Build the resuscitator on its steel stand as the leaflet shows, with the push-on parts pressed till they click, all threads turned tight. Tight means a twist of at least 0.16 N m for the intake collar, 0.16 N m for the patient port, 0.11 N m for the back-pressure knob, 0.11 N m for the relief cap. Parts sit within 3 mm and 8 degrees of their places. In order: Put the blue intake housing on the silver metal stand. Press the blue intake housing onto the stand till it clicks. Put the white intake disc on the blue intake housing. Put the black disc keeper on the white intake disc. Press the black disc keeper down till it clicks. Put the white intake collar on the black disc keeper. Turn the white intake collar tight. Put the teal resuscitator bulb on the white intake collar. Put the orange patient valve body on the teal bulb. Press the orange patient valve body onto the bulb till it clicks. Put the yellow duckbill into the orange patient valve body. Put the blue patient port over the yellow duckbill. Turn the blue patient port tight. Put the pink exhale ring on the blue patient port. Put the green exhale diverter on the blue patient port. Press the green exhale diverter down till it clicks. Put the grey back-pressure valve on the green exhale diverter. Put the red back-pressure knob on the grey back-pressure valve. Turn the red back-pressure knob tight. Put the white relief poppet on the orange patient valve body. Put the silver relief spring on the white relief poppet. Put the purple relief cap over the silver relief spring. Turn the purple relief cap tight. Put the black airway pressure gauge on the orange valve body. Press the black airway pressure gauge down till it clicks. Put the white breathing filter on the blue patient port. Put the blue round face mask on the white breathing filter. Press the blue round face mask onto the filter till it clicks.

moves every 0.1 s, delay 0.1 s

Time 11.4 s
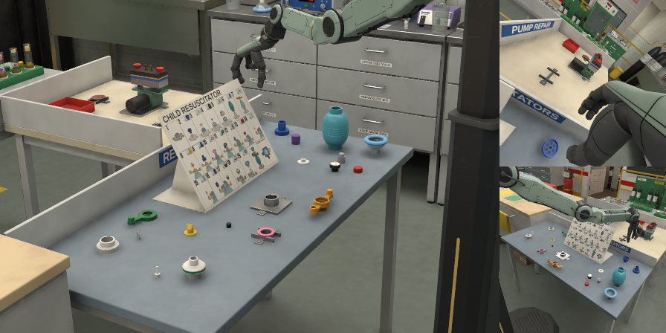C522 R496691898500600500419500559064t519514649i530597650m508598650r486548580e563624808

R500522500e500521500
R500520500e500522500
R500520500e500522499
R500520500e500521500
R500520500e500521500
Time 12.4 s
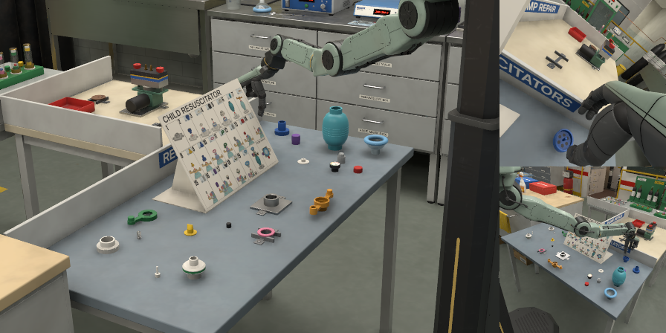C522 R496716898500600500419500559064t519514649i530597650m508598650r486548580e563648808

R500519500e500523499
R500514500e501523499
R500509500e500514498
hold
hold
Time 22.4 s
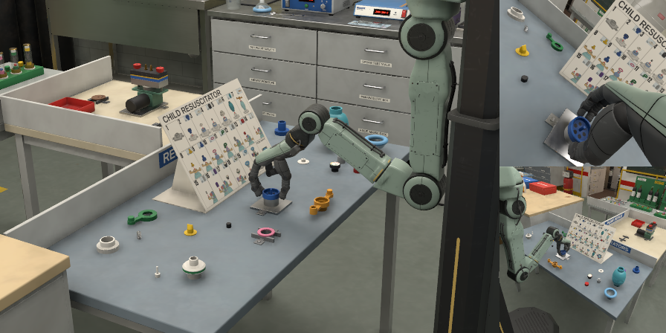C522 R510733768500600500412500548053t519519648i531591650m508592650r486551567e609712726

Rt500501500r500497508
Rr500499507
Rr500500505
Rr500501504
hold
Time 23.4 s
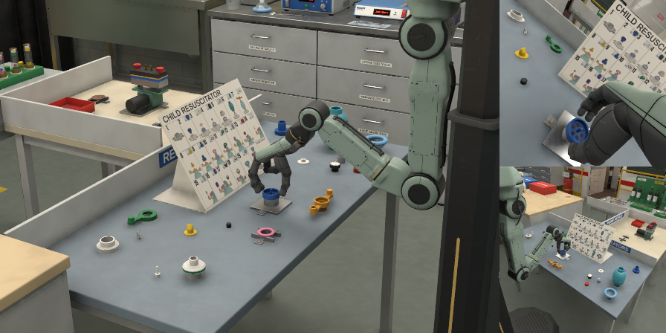C522 R510730768500600500412500548053t519520648i531592650m508593650r486548579e608712726

R502496499
hold
hold
Rt500502500i500498500m500498500
Rt500505500i500495500m500495500
Rm500495500
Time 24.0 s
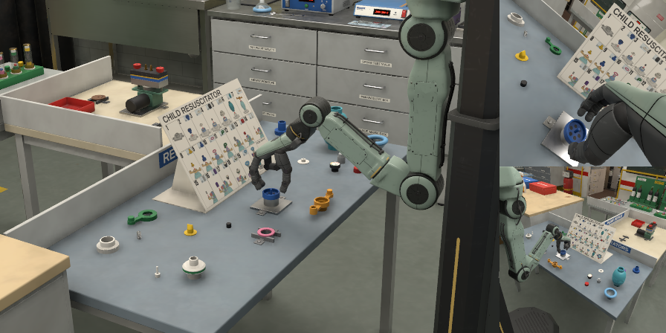C522 R510727768500600500412500548052t519521648i531591650m508592650r486548579e607712727

R500499500t500504500i500495500m500495500
Rt500504500i500495500m500495500
Ri500495500m500495500
Rt500503500i500495500m500495500
Rt500504500i500495500m500495500
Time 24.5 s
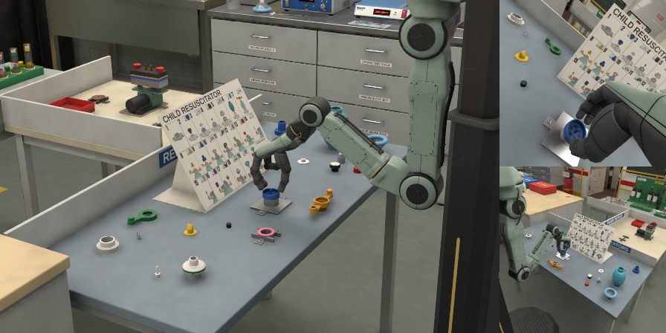C522 R510727768500600500412500548038t520527649i531583650m508584650r486548579e607712727

Ri500495500m500495500
Rt500504500i500495500m500495500
Rt500504500i500495500m500495500
Rt500504500i500495500m500495500
Rt500504500i500495500m500494500
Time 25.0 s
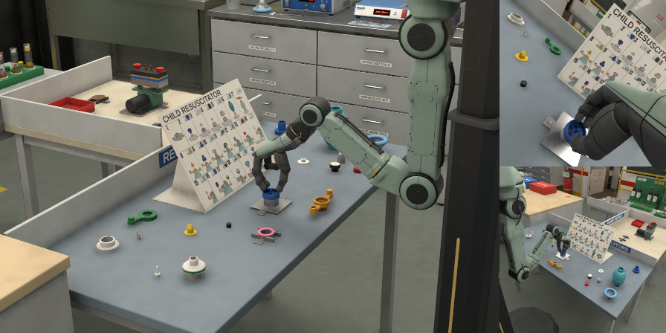C522 R510727768500600500412500548025t520532649i531576650m508576650r486548579e607712727

Rt500504500i500495500m500494500
Rt500504500i500495500m500494500
Rt500505500i500495500
Rt500505500m500497500
Rt500505500
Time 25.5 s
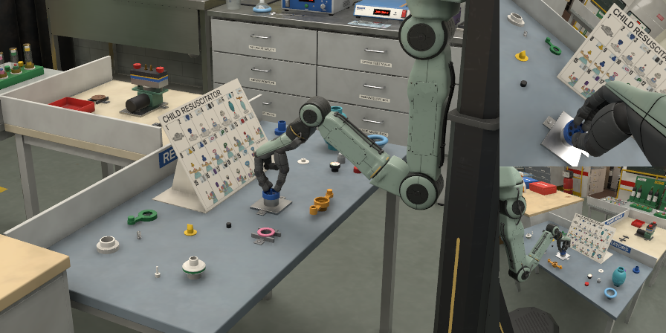C522 R510727768500600500412500548011t520538649i531568650m508568650r486548579e607712727

Rt499505500
Rt499505500
R500501500t500503499i499498499m500498499
R500504500t500502500i499500500m500500499
R500506500
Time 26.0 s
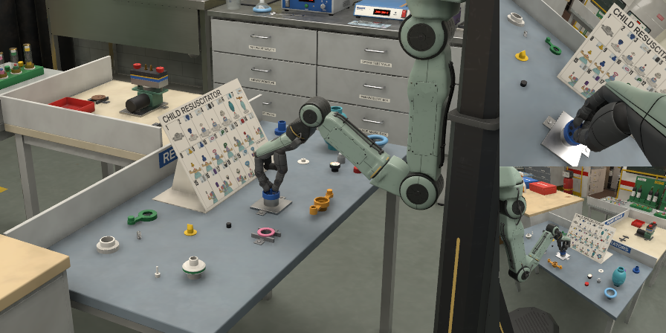C522 R510728768500600500412500548002t519545648i531566650m508566650r486548579e607712727

R500506500i500501500m500501500
R500506500
R500508500
R500510500i501502501
R501512500m501502501
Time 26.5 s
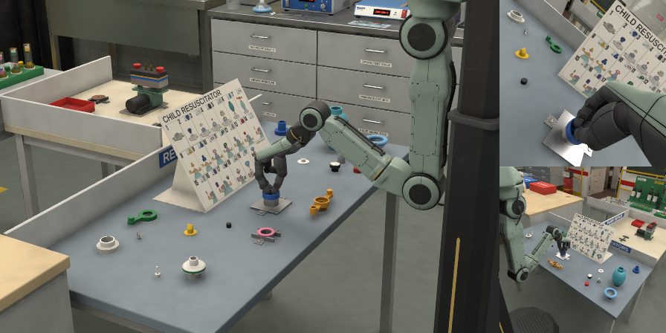C522 R510730768499600500412499548000t519547648i530565649m508566649r486548579e608712726

R501516500t500498501i501504502
R500519499t500497501i502505502m501503502
R500520499t501496501i502506502m500505503
Rt501495502i502507502
R499520500t501494502m500506504
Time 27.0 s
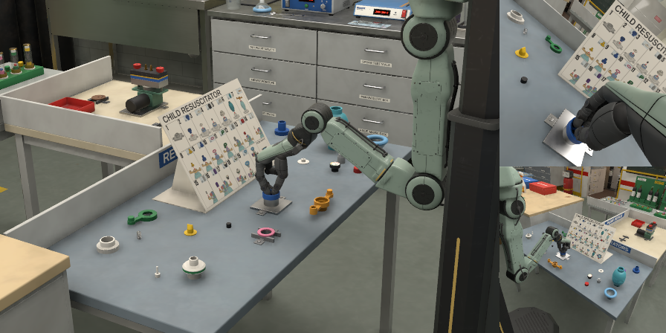C522 R510731768498600501412498548000t519548648i530564649m508564648r486548579e610712725

Ri502508502m500507504
Rt501493502i502509502
R499519500t501492502m500508504
R499514500i503510503m500509505
R499509500t501491503m500510505
R499503500t502490503i503511504
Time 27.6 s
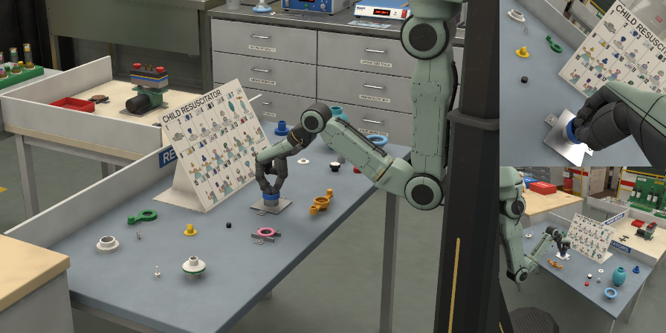C522 R510731768499600501412499547000t519548648i530564649m508564648r486548579e609712726

R499498500t502488503i503514504m500513505
R499494500t502486503i503514503m500514505
R499490500t502485503i503515503m500514505
R498491500t502485503i503514503m500513504
Rt501488502
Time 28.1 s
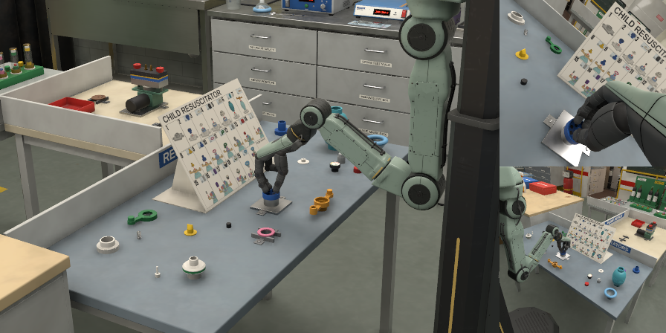C522 R510728768500600501412500547015t520540650i532575652m508574653r486548579e608712726

Rt499503499i499495499m500503500
Rt498508498i498490498m500502500
R500500500t499509498m500500499
R500496500m500499499
R500492500i499498499m500496498
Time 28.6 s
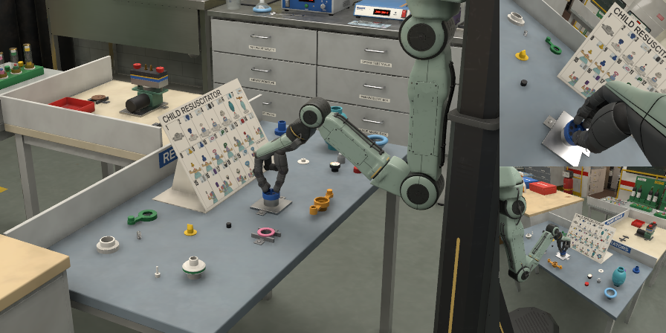C522 R510727768500600500412500548012t520542649i531570651m508576652r486548579e607712727

R500494500m500494498
R500498500
hold
Rm500498500
hold
Rt499495501i500509502m500496497
Rt499478503i498527504m499485482
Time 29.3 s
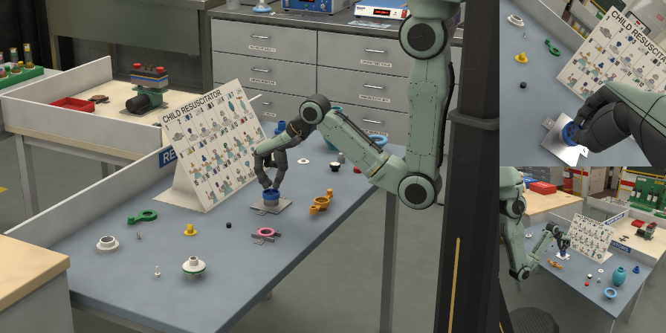C522 R510726768500600500412500548007t520543649i530569650m508569650r486548579e606712727

Rt499458502i496543502m499480460
Rt500452498i492545497m499488450
Rt501464496i494531495m500498464
Rt501481496i493515496m502501482
Ri496505498m501500494
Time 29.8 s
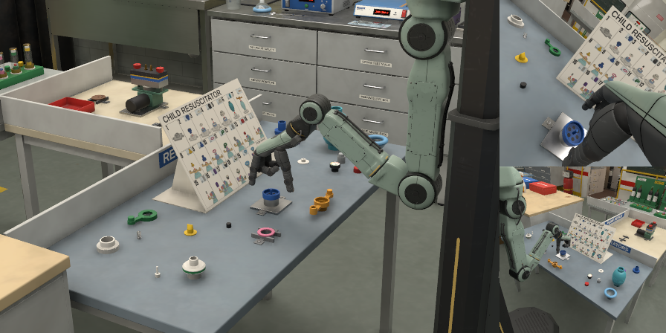C522 R510726768500600500412500548072t519494649i524620650m507551598r486548579e606712727

Rm501501495
Rm500502496
R501497502t500502501i500493502
R502490506t500506501i500489501
R504484512t500509501i500489501
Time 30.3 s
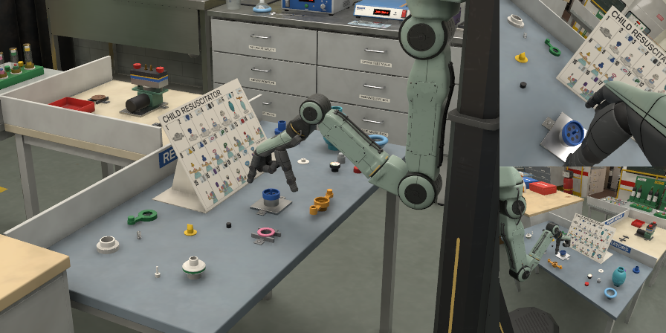C522 R510725768500600500412500548082t520487648i520624649m508553590r486548579e606712727

R508482524500499500500t500511501i500491500
R512485536t500509500i500492500
R515490544500498500500t500506499i500490500
R516494547t499504498i499489495
R516497548500498500500t500507500i500489490
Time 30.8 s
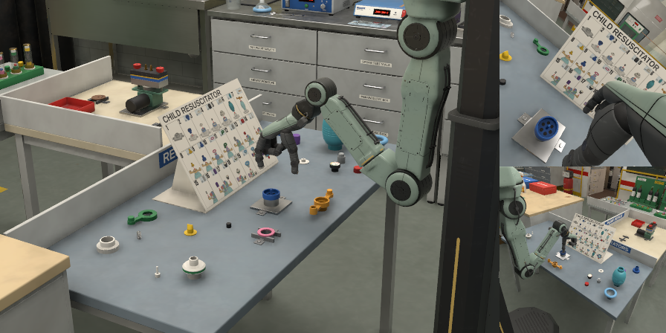C522 R515717783500600500411500546059t520501649i520607650m508553590r486548579e599712732

R516500548500497500500t500509500i501490485
R516502548501498499500t500510496i501495491
R516503547501498499500t500511488i501496492
R516505547501498500500t501511483i501497494
R516507547501498500500t502509488i500498498
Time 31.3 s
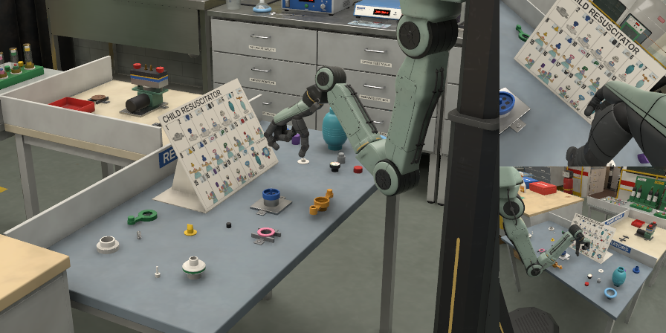C522 R524717810500600500409500541039t520514645i521592635m508553590r486548579e593710744

R516509547501498500500t500503502i501495497m500500498r500500499
R516510546500498500500t500498501i500500499m500499500r500500501
R515513545500498499500t500500497i500501500m500499500
R514516543501498499500t501501493i500502500m500500501r500500501
R513520537
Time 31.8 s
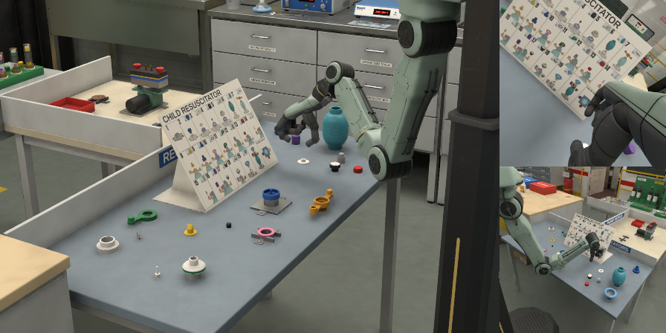C522 R533723836500600499407500537031t521521635i522589631m508552589r486548580e591706760

R510522527501499500500t500501497i500500499
R505523515t500501497
R502520506t500500498
R500511501
hold
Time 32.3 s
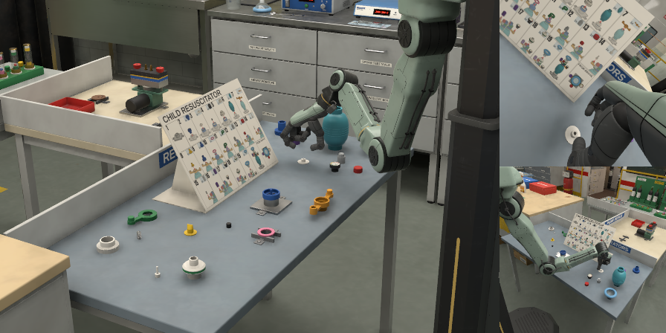C522 R538734849500600499406500535029t521523629i522590630m508552590r486548580e592704766

hold
hold
R499507499
R499513499
R500515500
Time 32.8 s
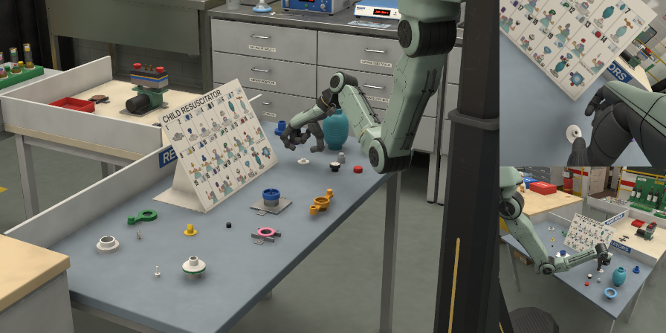C522 R538736849500600500407500536029t521522629i522590630m508552590r486548580e592705765

R500515500
R500514499
R500511500
R500507500
R500505500
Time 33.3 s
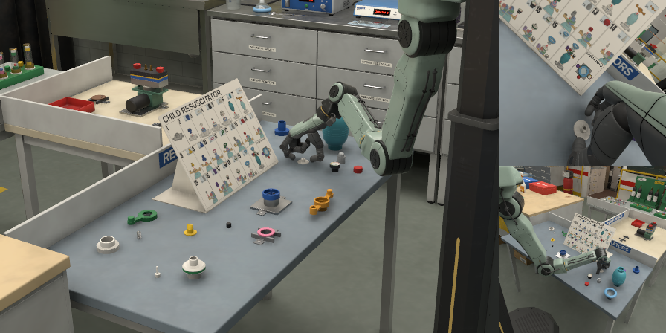C522 R538744849500600500407500536029t522522629i522590630m508552590r486548580e593705763

R500505500
R500505500
R501505499
hold
Rt501502500i500499501
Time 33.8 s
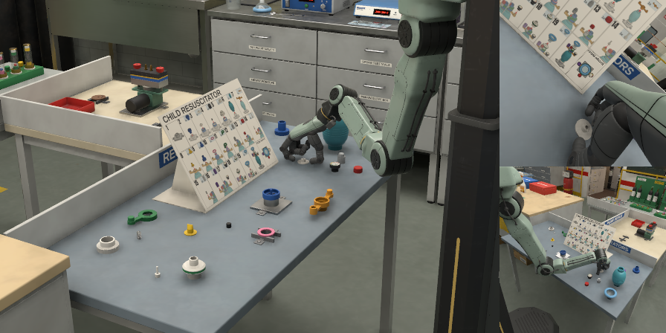C522 R538745849500600500407499536029t521522628i522589629m508552590r486548580e593706762

Rt501505500i501496501
hold
Rt500505500i500496501
Ri500496501
Rt500503500i500496501
Ri500496501
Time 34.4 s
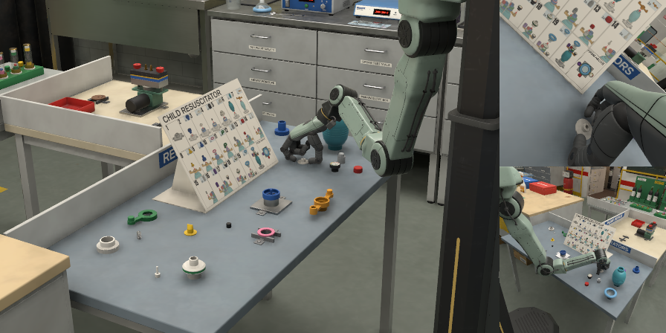C522 R538745849500600500407499536021t522528628i523584629m508552590r486548580e593706762

Rt500502500i500496501
Rt500502501
Rt500503501i500497502
Rt500499500i500501501
Rt500501499i500499500m500500497r500500497
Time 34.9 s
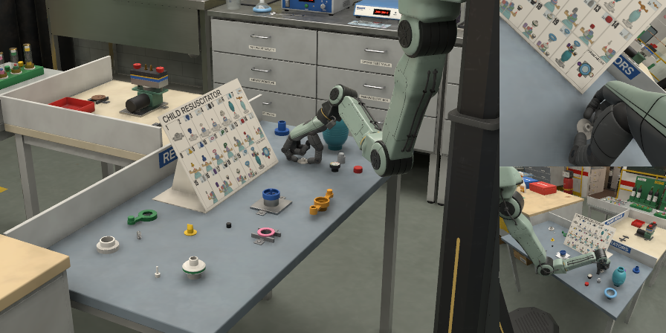C522 R538745849500600500407500536017t522531629i523581630m508552590r486548580e593706762

Rt500502499i500498500m500499496r500500496
Rt500503499i500497500
Rm500500496r500500496
Rm500500496
Rr500500497
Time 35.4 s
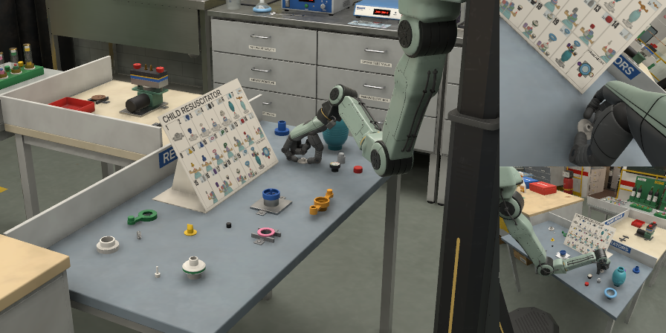C522 R538745849500600500407500536016t522531628i523581629m508552585r486548576e593706762

R500504500m500500496r500501497
R500500500
R500497499m500500497r500501497
R500493499m500501498r500501498
R499491498
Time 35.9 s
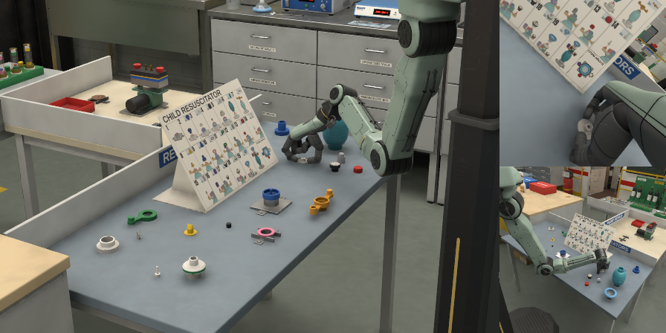C522 R538745849500600500407500536015t522532628i523581630m508552580r486549571e593706763

R498491494
R496492489
R494492484500499500500
R493492478500498500500
R490491469500498500500
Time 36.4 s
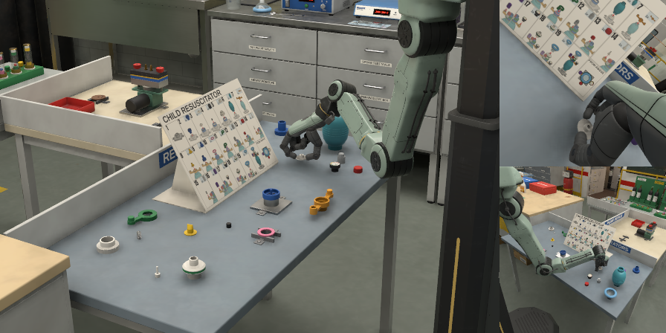C522 R536740844500600500406500535016t522532628i523581630m508553578r486550570e593707760

R486489461500497500500
R484489455499496500500
R483489452499495500500
R483490451499494500500
R483490450499494500500
